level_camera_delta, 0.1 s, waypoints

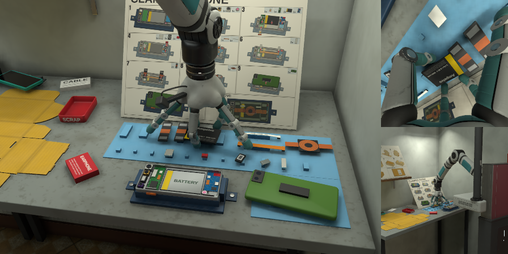R 8 472 658, 0 100 0, 31 0 95, 67, tips 0 -41 144, 113 -36 129, 24 34 144, -24 34 144, -113 -37 129. Base. Camera 485, -2 57 82, 100 4 0

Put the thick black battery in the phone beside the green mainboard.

R500500500501500500492t500504495i500500500m497496494r503495494l501500501 B501501500
